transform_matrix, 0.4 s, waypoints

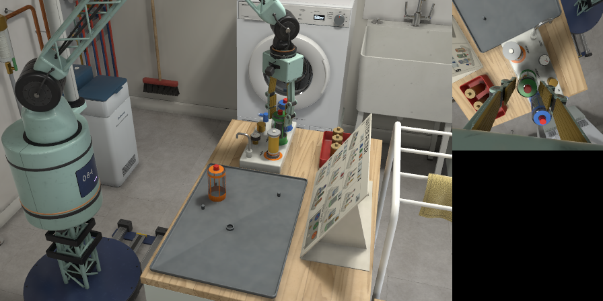R 762 326 149, 0 0 -100, -85 53 0, 68. Base. Camera 1035 -1215 1035, -25 79 -55, 96 29 -2
matrix: -0.534 -0.846 0.003 0.762 -0.846 0.534 0.004 0.326 -0.005 0.000 -1.000 0.149; gripper: 0.068
base: 0.000 0.000 0.000

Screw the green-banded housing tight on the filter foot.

matrix: 0.088 -0.996 0.004 0.761 -0.996 -0.088 0.006 0.326 -0.006 -0.004 -1.000 0.149
